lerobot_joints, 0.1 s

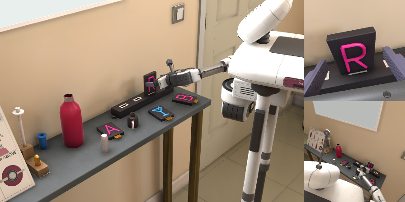R joints 93 101 -89 141 28 -69 -95, 712 -199 126, 85 -37 -38, -36 -93 10, 93. Torso joints 595. Base. Camera -101 1470 1015, 39 -79 -48, -90 -44 -1
{"j1.pos": 93.5, "j2.pos": 101.3, "j3.pos": -89.0, "j4.pos": 141.0, "j5.pos": 28.5, "j6.pos": -68.9, "j7.pos": -95.5, "grip.pos": 85, "t1.pos": 594.5, "forward.pos": 0.0, "left.pos": 0.0, "turn_left.pos": 0.0}

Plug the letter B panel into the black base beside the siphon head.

{"j1.pos": 94.9, "j2.pos": 107.6, "j3.pos": -85.3, "j4.pos": 137.2, "j5.pos": 53.0, "j6.pos": -64.5, "j7.pos": -105.7, "grip.pos": 85, "t1.pos": 594.5, "forward.pos": -0.1, "left.pos": -0.1, "turn_left.pos": 0.0}
